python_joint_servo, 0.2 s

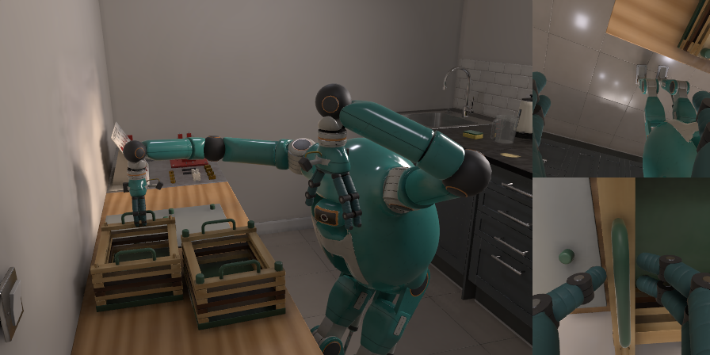R joints 96 70 -59 60 90 -96 -60, 613 -416 940, 3 3 -100, 30 95 4, 27, tips 0 -22 145, 12 22 146, -12 21 146. L joints 139 92 -77 103 -58 115 -41, 399 313 1169, 0 0 -100, 0 -100 0, 126, tips 0 75 145, 12 -74 147, -12 -74 147. Torso joints 413. Base. Camera 1004 1049 1552, -49 -81 -31, -85 52 -2
right.servo_j([1.676, 1.227, -1.025, 1.054, 1.567, -1.676, -1.047])
right.gripper.move(0.027)
right.move_thumb(0.000, -0.022, 0.145)
right.move_index(0.012, 0.022, 0.146)
right.move_middle(-0.012, 0.021, 0.146)
left.servo_j([2.430, 1.603, -1.343, 1.801, -1.013, 2.000, -0.718])
left.gripper.move(0.126)
left.move_thumb(0.000, 0.075, 0.145)
left.move_index(0.012, -0.074, 0.147)
left.move_middle(-0.012, -0.074, 0.147)
torso.move(0.413)
base.move(0.000, 0.000, 0.000)

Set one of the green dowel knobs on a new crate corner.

right.servo_j([1.750, 1.235, -1.058, 1.030, 1.589, -1.719, -1.054])
right.move_middle(-0.012, 0.022, 0.146)
left.servo_j([2.431, 1.604, -1.342, 1.801, -1.013, 2.001, -0.718])
